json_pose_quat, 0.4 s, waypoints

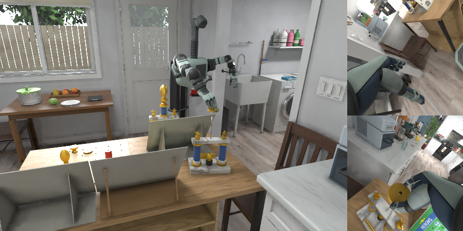R 615 -572 1145, 18 32 -93, 87 -50 0, 34, tips 13 7 104, 12 69 106, 5 38 52, -8 36 47. L 217 400 1048, 1 1 -100, -77 64 0, 81, tips 13 10 103, 18 -89 104, 3 -90 105, -11 -90 102. Base. Camera 1197 -1530 1507, -63 70 -34, 74 67 1
{"right": {"position": [0.615, -0.572, 1.145], "rotation": [0.093, -0.850, -0.493, -0.160], "gripper": 0.034, "thumb": [0.013, 0.007, 0.104], "index": [0.012, 0.069, 0.106], "middle": [0.005, 0.038, 0.052], "ring": [-0.008, 0.036, 0.047]}, "left": {"position": [0.217, 0.400, 1.048], "rotation": [0.004, -0.426, 0.905, 0.003], "gripper": 0.081, "thumb": [0.013, 0.010, 0.103], "index": [0.018, -0.089, 0.104], "middle": [0.003, -0.090, 0.105], "ring": [-0.011, -0.090, 0.102]}, "base": [0.000, 0.000, 0.000]}

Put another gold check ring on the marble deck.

{"right": {"position": [0.618, -0.575, 1.121], "rotation": [0.094, -0.851, -0.492, -0.159], "gripper": 0.019, "thumb": [0.014, 0.021, 0.104], "index": [0.013, 0.056, 0.104], "ring": [-0.008, 0.035, 0.048]}, "left": {"position": [0.218, 0.400, 1.048]}}
